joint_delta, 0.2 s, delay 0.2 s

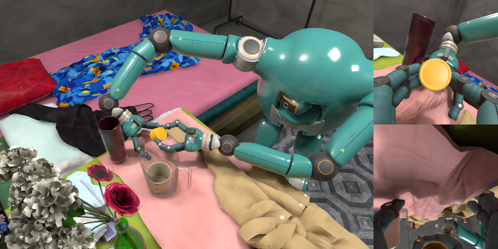R joints 98 97 -104 71 -17 81 -30, 448 -442 20, -6 75 -66, -100 -2 7, 99, tips 0 -58 145, 12 58 147, -12 58 146. L joints 91 1 -63 71 -165 10 -36, 456 -401 108, 22 -97 -4, -93 -22 30, 41, tips 0 29 145, 12 -30 147, -12 -29 147. Torso joints 337. Camera 1004 -11 835, -62 -33 -71, -46 89 -1

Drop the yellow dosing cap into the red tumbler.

R501516501511503496505491t500504500i500496500m500495500 L503500508509513513488485t500477492i500520494m500519495
